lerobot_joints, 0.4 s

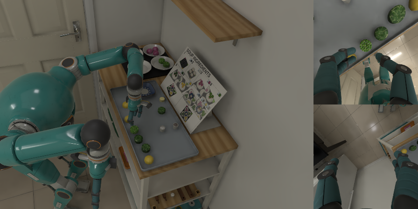R joints 7 141 37 64 -49 110 100, 469 -407 312, 0 0 -100, 0 100 0, 126, tips 0 -75 146, 12 74 147, -12 74 147. L joints 126 55 -72 105 -74 96 -22, 466 65 101, 0 0 -100, -19 -98 0, 46, tips 0 32 145, 12 -31 146, -12 -31 146. Torso joints 353. Base. Camera 642 -785 1039, -6 72 -69, 99 15 7
{"right_j1.pos": 6.5, "right_j2.pos": 140.9, "right_j3.pos": 36.6, "right_j4.pos": 63.9, "right_j5.pos": -48.8, "right_j6.pos": 110.0, "right_j7.pos": 99.9, "right_grip.pos": 100, "right_thumb_x.pos": 0.0, "right_thumb_y.pos": -74.9, "right_thumb_z.pos": 145.6, "right_index_x.pos": 11.5, "right_index_y.pos": 73.6, "right_index_z.pos": 146.7, "right_middle_x.pos": -11.5, "right_middle_y.pos": 73.6, "right_middle_z.pos": 146.7, "left_j1.pos": 126.2, "left_j2.pos": 55.0, "left_j3.pos": -71.7, "left_j4.pos": 105.0, "left_j5.pos": -74.4, "left_j6.pos": 95.6, "left_j7.pos": -21.5, "left_grip.pos": 37, "left_thumb_x.pos": 0.0, "left_thumb_y.pos": 32.1, "left_thumb_z.pos": 145.0, "left_index_x.pos": 11.5, "left_index_y.pos": -31.0, "left_index_z.pos": 146.3, "left_middle_x.pos": -11.5, "left_middle_y.pos": -31.2, "left_middle_z.pos": 146.2, "t1.pos": 353.2, "forward.pos": 0.0, "left.pos": 0.0, "turn_left.pos": 0.0}

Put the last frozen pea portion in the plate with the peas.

{"right_j1.pos": 6.5, "right_j2.pos": 140.9, "right_j3.pos": 36.6, "right_j4.pos": 63.8, "right_j5.pos": -48.8, "right_j6.pos": 110.0, "right_j7.pos": 99.9, "right_grip.pos": 100, "right_thumb_x.pos": 0.0, "right_thumb_y.pos": -74.9, "right_thumb_z.pos": 145.6, "right_index_x.pos": 11.5, "right_index_y.pos": 73.6, "right_index_z.pos": 146.8, "right_middle_x.pos": -11.5, "right_middle_y.pos": 73.6, "right_middle_z.pos": 146.8, "left_j1.pos": 123.5, "left_j2.pos": 54.6, "left_j3.pos": -72.8, "left_j4.pos": 106.5, "left_j5.pos": -77.1, "left_j6.pos": 93.3, "left_j7.pos": -20.9, "left_grip.pos": 45, "left_thumb_x.pos": 0.0, "left_thumb_y.pos": 39.1, "left_thumb_z.pos": 145.0, "left_index_x.pos": 11.5, "left_index_y.pos": -38.0, "left_index_z.pos": 146.3, "left_middle_x.pos": -11.5, "left_middle_y.pos": -38.2, "left_middle_z.pos": 146.2, "t1.pos": 353.1, "forward.pos": -0.1, "left.pos": 0.0, "turn_left.pos": 0.0}
